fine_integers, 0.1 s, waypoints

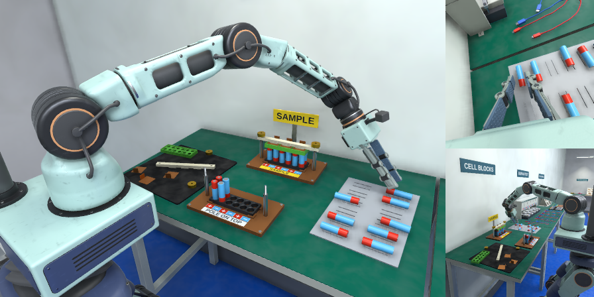R 653 -408 834, -1 -63 -77, -100 1 0, 29. Base. Camera -180 -523 1300, 68 59 -44, 63 -78 -6
65303,-40798,83378,18102,-18339,6450,2854,0,0,0

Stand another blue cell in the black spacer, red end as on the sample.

65170,-40847,83038,18097,-18298,6507,2855,18,-39,-4
